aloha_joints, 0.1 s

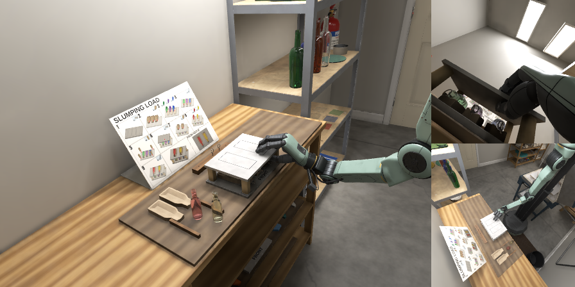R joints 29 1 60 140 -68 -147, 599 -98 93, 97 17 -19, 18 9 98, 6, tips 20 39 149, 30 64 149, 8 63 149, -14 55 72. Torso joints 761. Base. Camera 219 786 697, 47 -72 -50, -86 -49 -10
[0.502, 0.010, 1.040, 2.446, -1.193, -2.557, 0.05, 0.020, 0.039, 0.149, 0.030, 0.064, 0.149, 0.008, 0.063, 0.149, -0.014, 0.055, 0.072, 0.761, 0.000, 0.000, 0.000]

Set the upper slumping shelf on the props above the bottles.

[0.500, 0.013, 1.030, 2.457, -1.203, -2.562, 0.06, 0.020, 0.039, 0.149, 0.030, 0.065, 0.149, 0.008, 0.064, 0.149, -0.014, 0.056, 0.072, 0.762, 0.000, 0.000, 0.000]
